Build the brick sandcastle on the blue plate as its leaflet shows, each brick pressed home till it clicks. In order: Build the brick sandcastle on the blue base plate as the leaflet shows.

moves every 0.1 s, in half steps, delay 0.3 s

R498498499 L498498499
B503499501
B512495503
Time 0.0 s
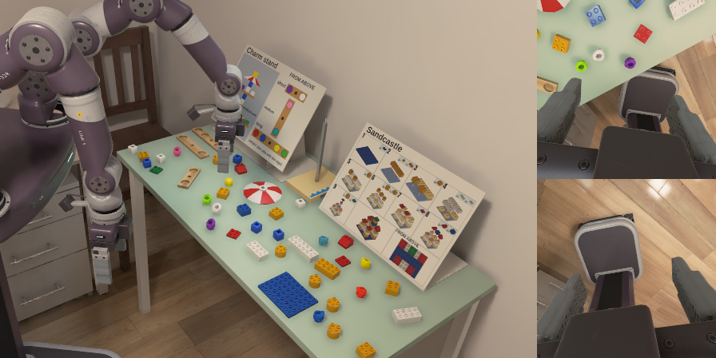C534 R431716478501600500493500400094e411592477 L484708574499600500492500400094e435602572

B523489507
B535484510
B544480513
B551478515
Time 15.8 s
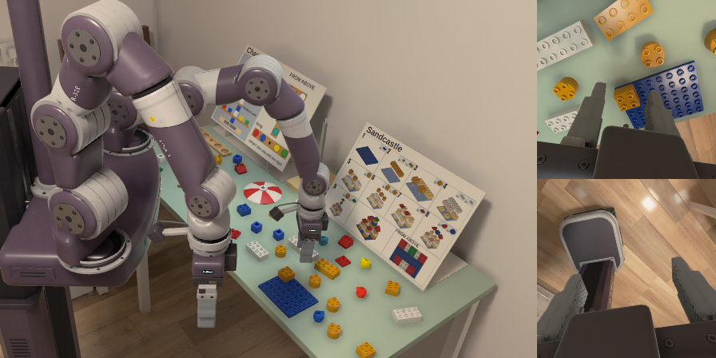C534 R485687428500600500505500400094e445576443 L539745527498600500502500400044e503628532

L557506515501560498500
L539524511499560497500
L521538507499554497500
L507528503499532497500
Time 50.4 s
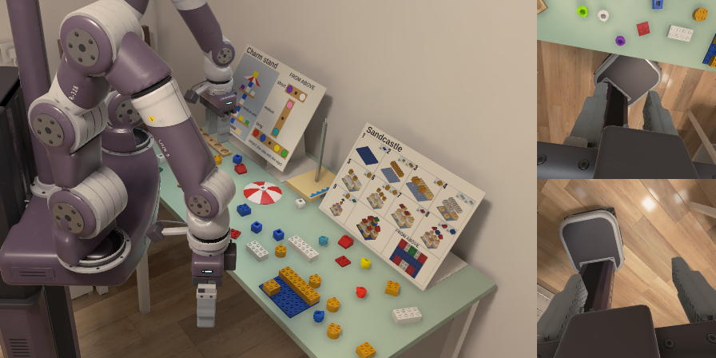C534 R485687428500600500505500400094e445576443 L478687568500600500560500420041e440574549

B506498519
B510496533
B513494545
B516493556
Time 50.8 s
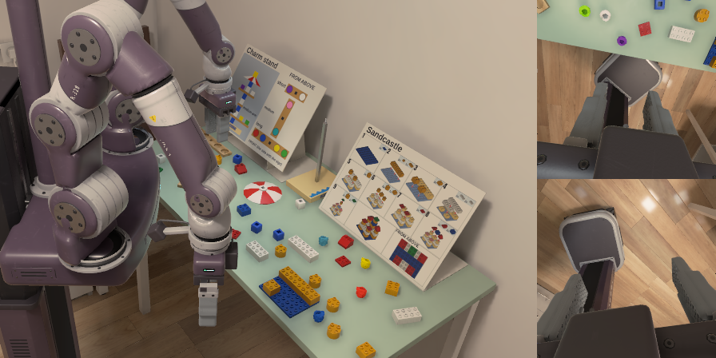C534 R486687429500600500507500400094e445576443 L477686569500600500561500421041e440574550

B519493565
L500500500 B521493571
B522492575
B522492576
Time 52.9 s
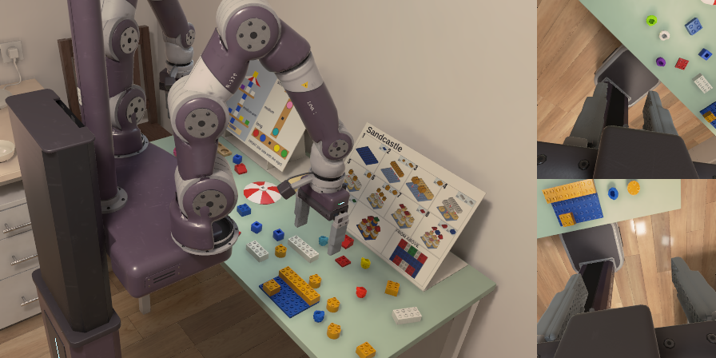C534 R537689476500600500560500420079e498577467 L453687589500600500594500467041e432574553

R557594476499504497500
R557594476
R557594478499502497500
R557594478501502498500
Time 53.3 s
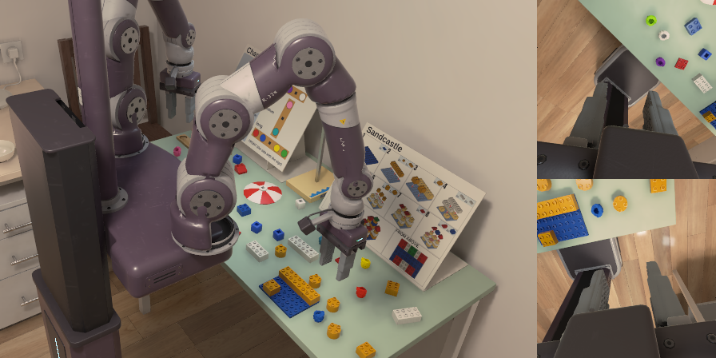C534 R549708472499600500559501419043e521588468 L453687589500600500594500467041e431574553

R556594475
R553590476500502496500
R547586480500504496500
R530576487
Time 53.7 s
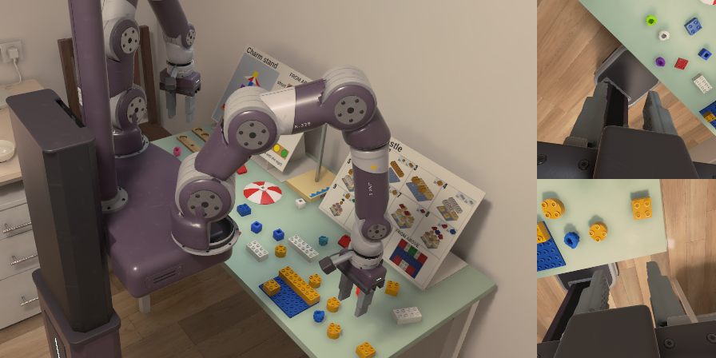C534 R562728467498600500557501418043e539606466 L453687589500600500594500467041e431574553

R512560492
R503532497
R500510500
hold
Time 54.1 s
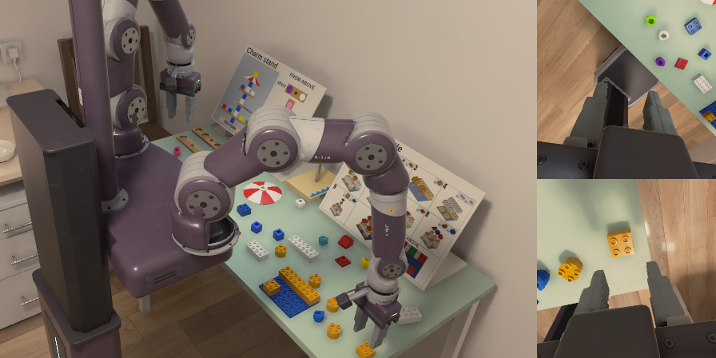C534 R572747463499600501555501417043e550625463 L453687589500600500594500467041e431574553

hold
hold
hold
R497498501
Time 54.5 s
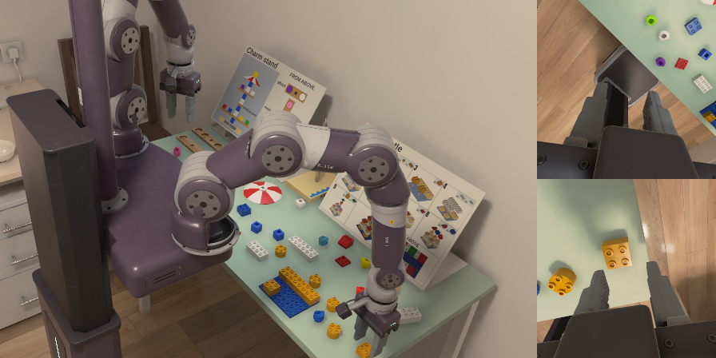C534 R573752463500600500555500417043e551629462 L453687589500600500594500467041e432574553

hold
R497496501
hold
hold
hold
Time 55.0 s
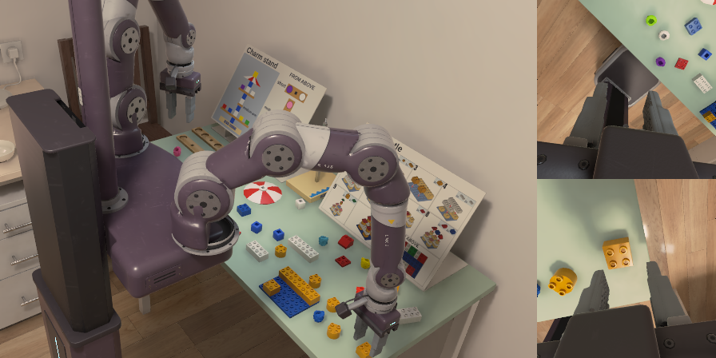C534 R573752463500600500555500417043e551629463 L453687589500600500594500467041e432574553

R503504512
R508510521
R506512516
R501516507
R499524502500500500500
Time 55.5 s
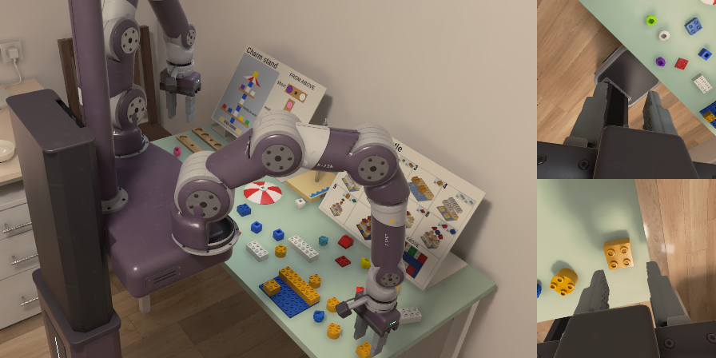C534 R573752464500600500555500417043e551629464 L453687589500600500594500467041e432574553

R498534499
R498532499
R498522499
hold
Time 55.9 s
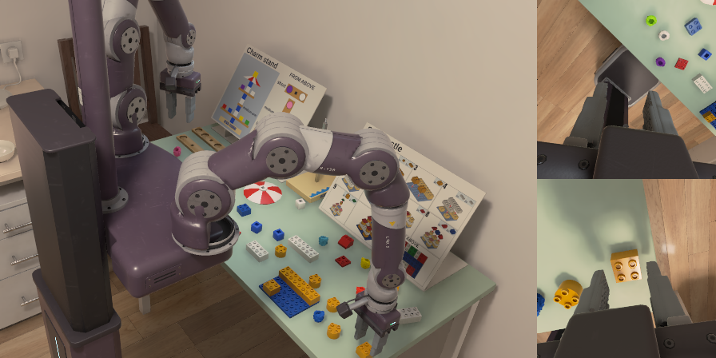C534 R574756467500600500555500417043e553633465 L453687589500600500594500467041e432574553

R498500499
R496498498498500499460
R496498500498500499460
R497498501500500500469
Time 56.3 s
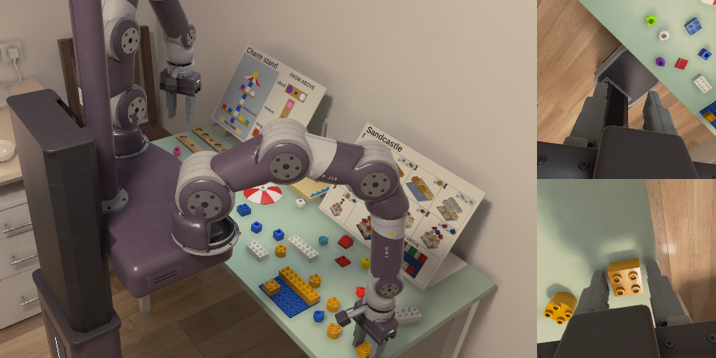C534 R574762467499600500555500417043e554638465 L453687589500600500594500467041e432574553

hold
R500494500
R500474500
R498452499
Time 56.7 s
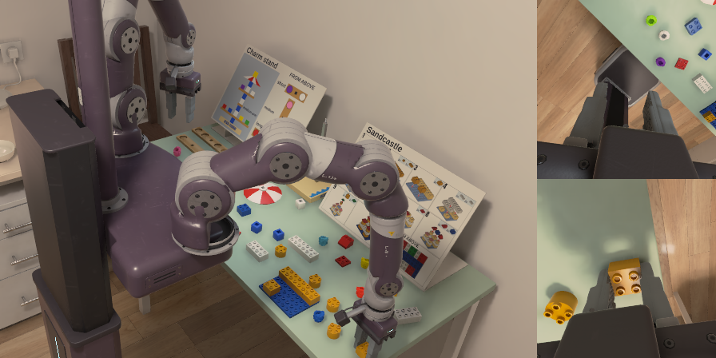C534 R574762467500600499555500417030e554638466 L453687589500600500594500467041e432574553

R498436499
R498434499
R498458499
hold
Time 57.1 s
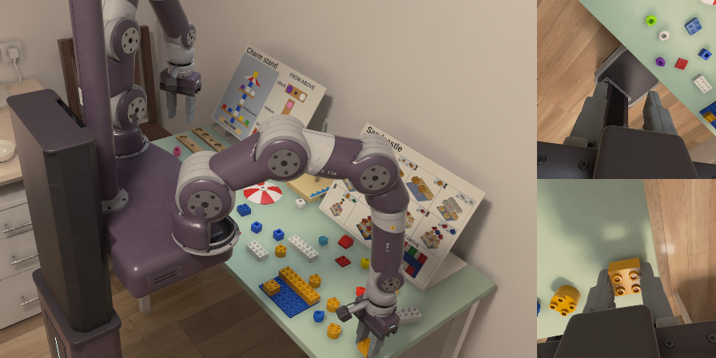C534 R574757467500600500555500417030e553633466 L453687589500600500594500467041e432574553

R500498500
hold
R495496502
R475488517
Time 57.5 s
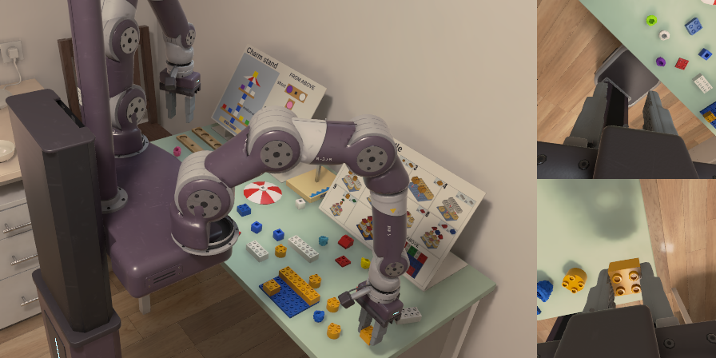C534 R574748466500600500555500417030e550626465 L453687589500600500594500467041e432574553

R450480537500498500500
R427484554
R413492566500498500500
R406496571
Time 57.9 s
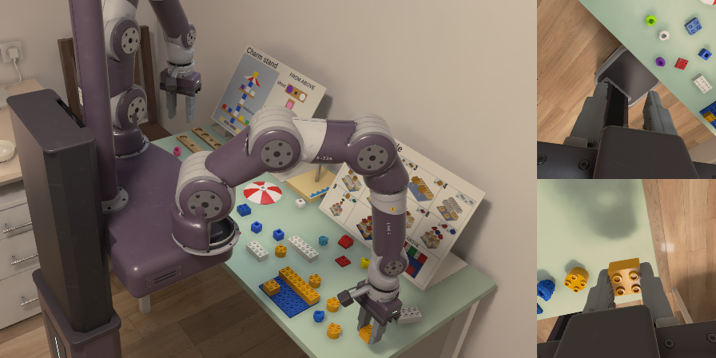C534 R572747468500600500555500417030e550624467 L453687589500600500594500467041e432574553

R405498573502498501500e448494566 Le500498500
R403500572502496501500e444496569
R403502568e452498575
R409506564500498500500e455504578
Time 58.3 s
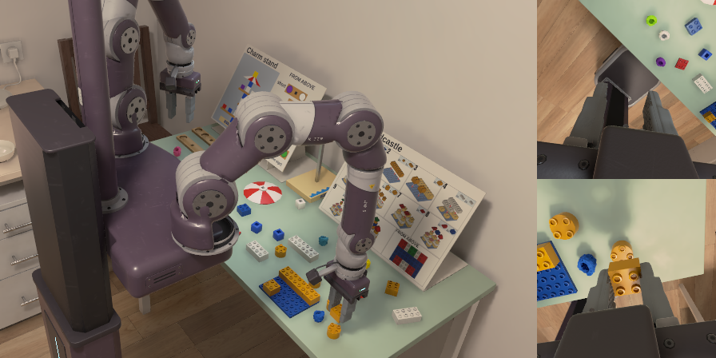C534 R555745481500600499557499418030e543620478 L453687589500600500594500467041e432574553

R421514556500498500500
R448534536
R478548514
R495536502
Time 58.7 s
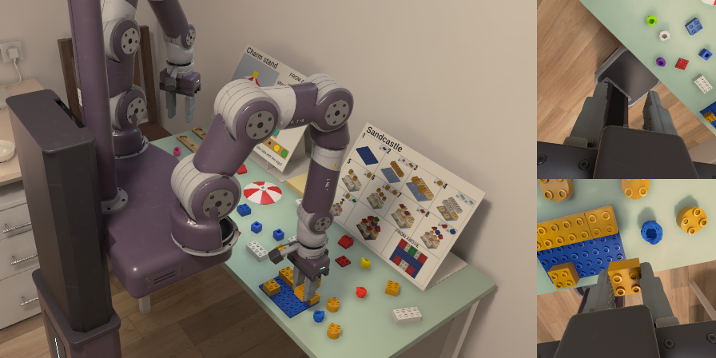C534 R535746497501600500558499419030e531619494 L453687589500600500594500467041e431574553

R499512497502498501500
hold
R498498499
R498498499
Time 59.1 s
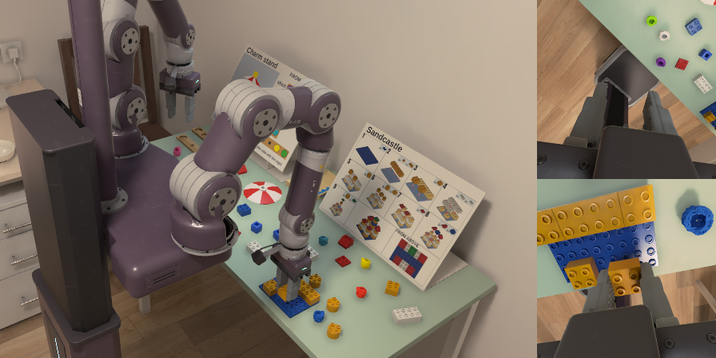C534 R528754502500600500559500419030e529627502 L453687589500600500594500467041e431574553

R502500492500498500500
R504502486
R503500488500498500500
R500500496
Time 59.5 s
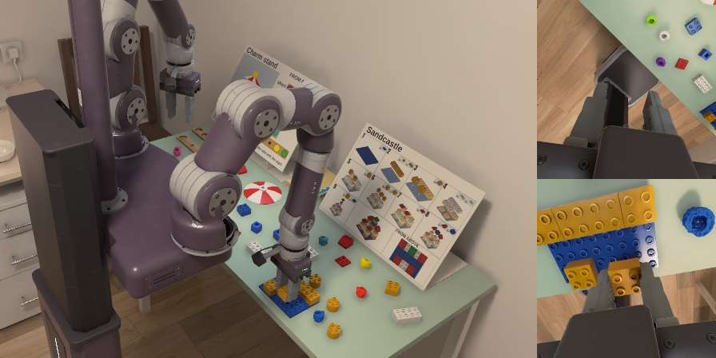C534 R528754502500600500559500420030e529627502 L453687589500600500594500467041e431574553

R498508499
R498516499
R500520500
R500518500
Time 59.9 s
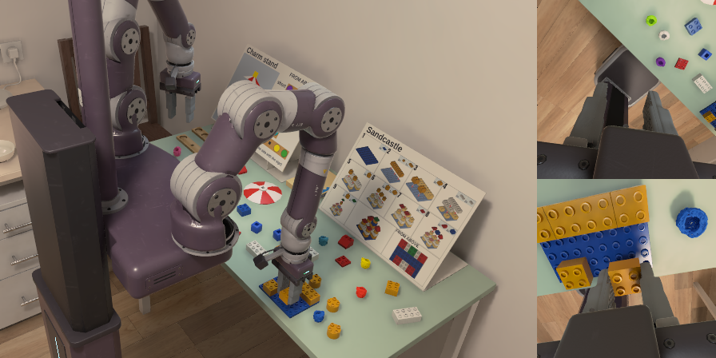C534 R529754500500600500561500420030e530628500 L453687589500600500594500467041e431574553

R499514497
R499510497
hold
R498500499
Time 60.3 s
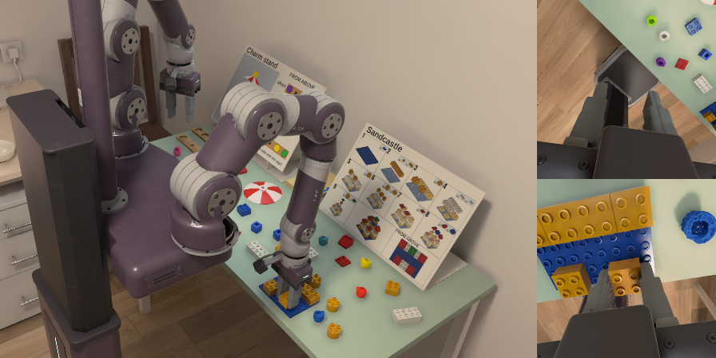C534 R529758500500600500561500420030e531632501 L453687589500600500594500467041e431574553

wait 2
R498504499
R498510499
R496512498
R496512498
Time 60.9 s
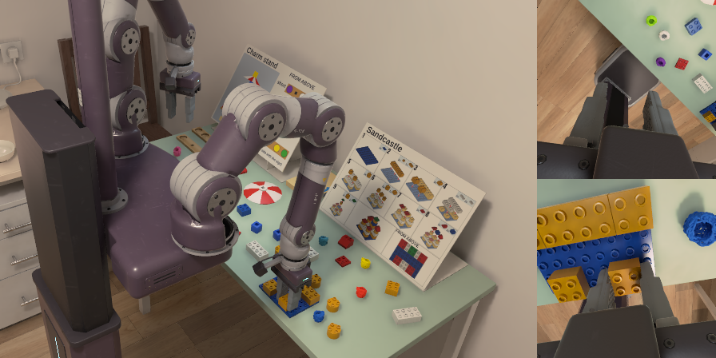C534 R529760500500600500561500420030e532633501 L453687589500600500594500467041e431574553

R496510498
hold
hold
R498506499
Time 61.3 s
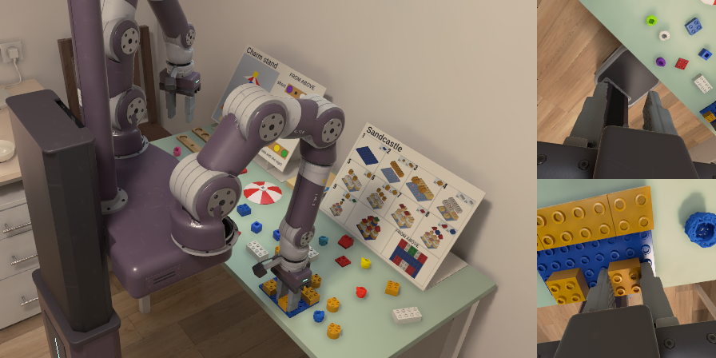C534 R529760500500600500561500420030e532634501 L453687589500600500594500467041e431574553

R498500499499500502500
hold
R498498499500500500511
hold
hold
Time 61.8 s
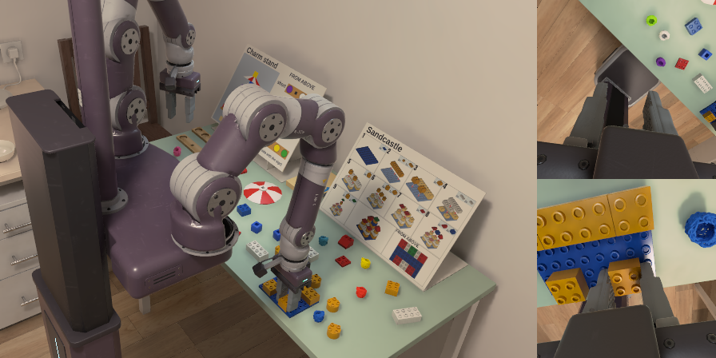C534 R529760500499600500561500420030e532634501 L453687589500600500594500467041e431574553

hold
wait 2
R498462499500502500500
R503428499500504500503
R532426497500510500500
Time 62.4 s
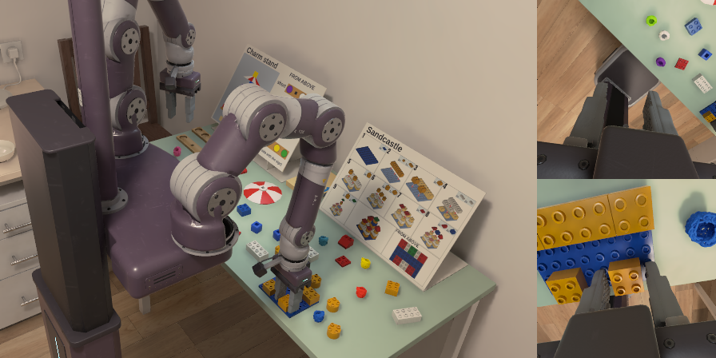C534 R529760500500600500561500420041e532634501 L453687589500600500594500467041e431574553

R568444496500514500500e519448464
R598470492499516502500e535478463
R616490492500516500500e541502464
R621500492500518500500e540518466 Le498502495
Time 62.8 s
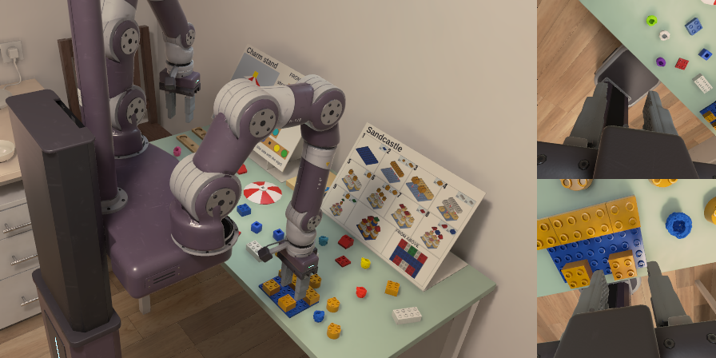C534 R532749500500600500557500418044e530623498 L453687589500600500594500467041e431574553

R620500489498518499500e544522472
R620498489498516499500
R620500489499516497500
R621500490499518497500
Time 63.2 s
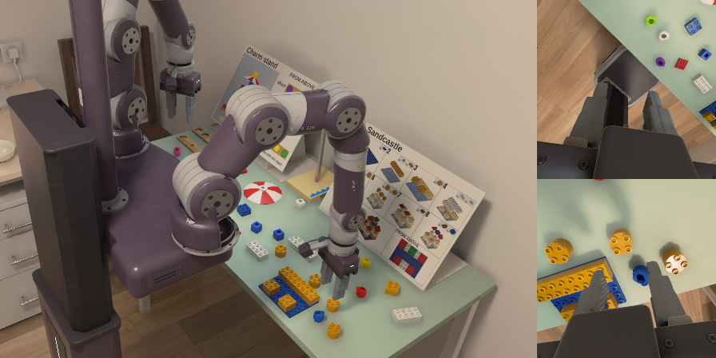C534 R558745499499600500546501411044e538621490 L453687589500600500594500467041e431574553

R620500489499518497500
R614502491499516497500
R605508491499516497500
R574524492501514498500
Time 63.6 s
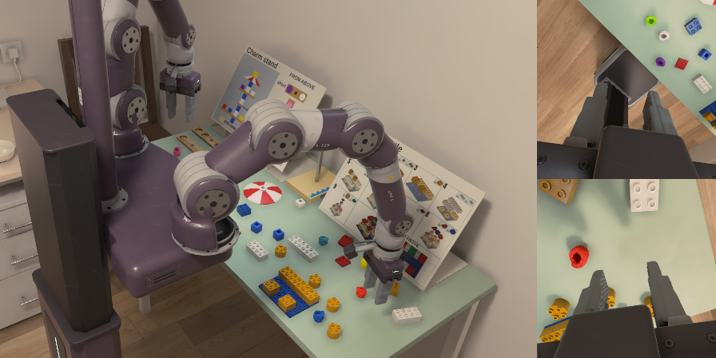C534 R581745497499600500536500407044e547629485 L453687589500600500594500467041e432574553

R540538494502510496500
R516528499
R504508500499502497500
hold
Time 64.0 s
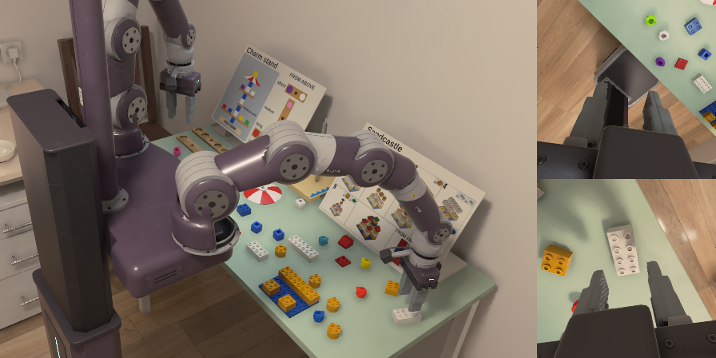C534 R603749495498600500524500403044e554643483 L453687589500600500594500467041e431574553

hold
R495510502501498498500
R494522504
R494532504500498500500
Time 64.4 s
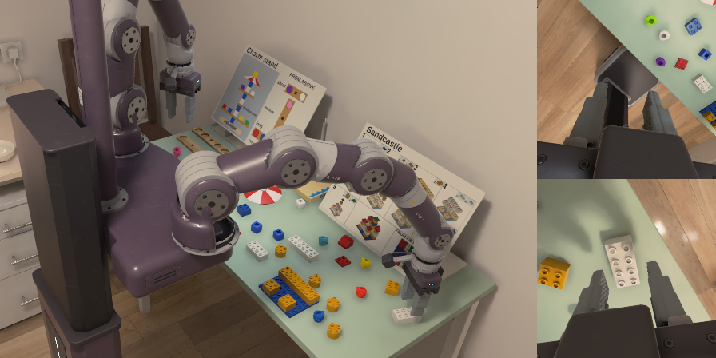C534 R604751495500600500522500403044e555647482 L453687589500600500594500467041e431574553

R497536501
R497532501
R498522499
hold
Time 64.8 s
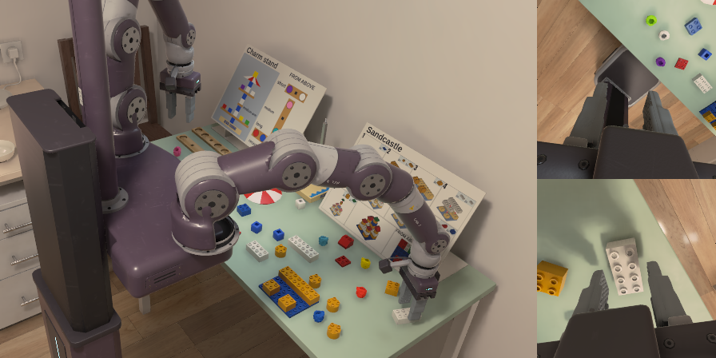C534 R603757496500600500524500403044e555651483 L453687589500600500594500467041e432574553

hold
R498498499
R498498499500500500460
R498498499500500500460
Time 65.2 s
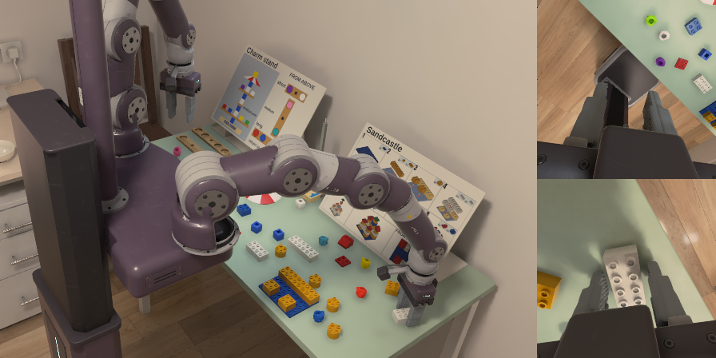C534 R604761496500600500524500403044e555656483 L453687589500600500594500467041e432574553

R497498501500500500469
hold
R498494499
R498474499
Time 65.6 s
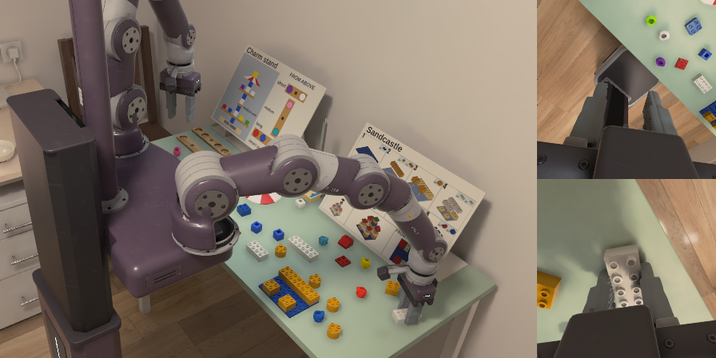C534 R603761496500600500524500403030e555656483 L453687589500600500594500467041e432574553

R500452500
R500436500
R498436499
R498458499
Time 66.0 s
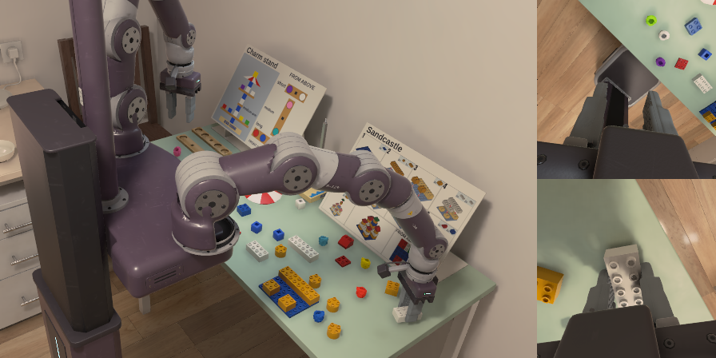C534 R604758496500600500524500403030e555654483 L453687589500600500594500467041e432574553

hold
hold
hold
R469486510500516500500
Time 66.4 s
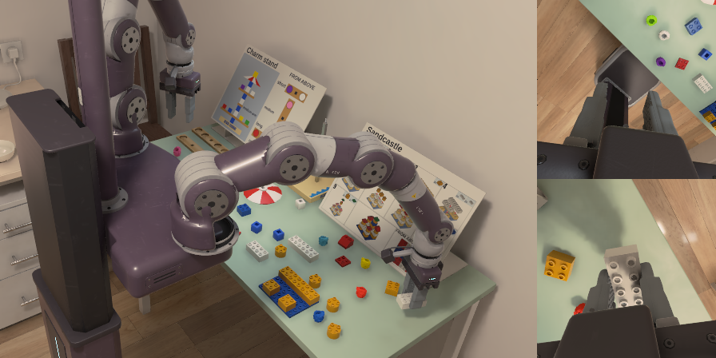C534 R603748496500600500524500403030e555644483 L453687589500600500594500467041e432574553

R436478524500532500500
R407482534500540500500
R391492540500546500500
R384496541500550500500
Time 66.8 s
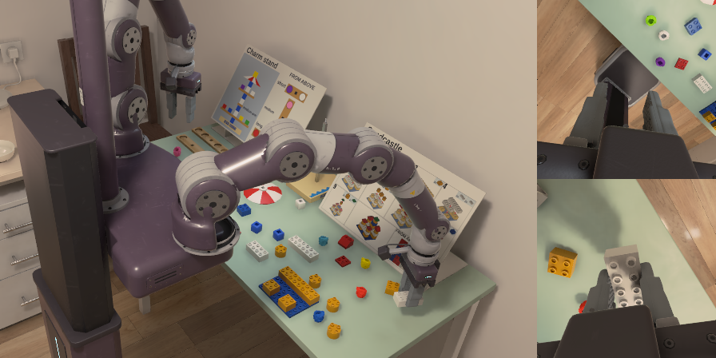C534 R600747498500600500516500401030e554642483 L453687589500600500594500467041e432574553

R383498543499550502500
R383498543501550503500
R383498543502550501500
R384498541502550501500
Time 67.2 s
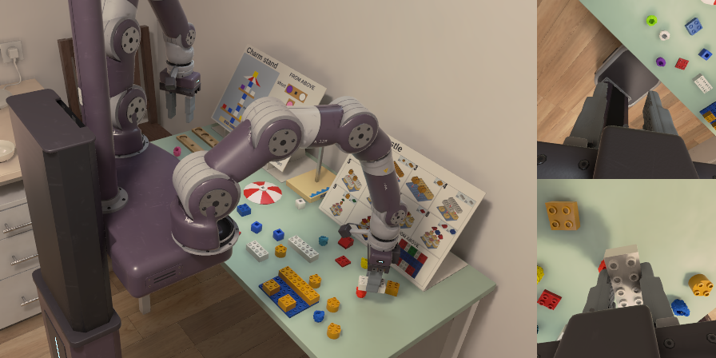C534 R577745506501600499481500402030e546629491 L453687589500600500594500467041e432574553

R384498541501550503500
R387500540499548502500
R396506536500546500500
R427524526502538501500
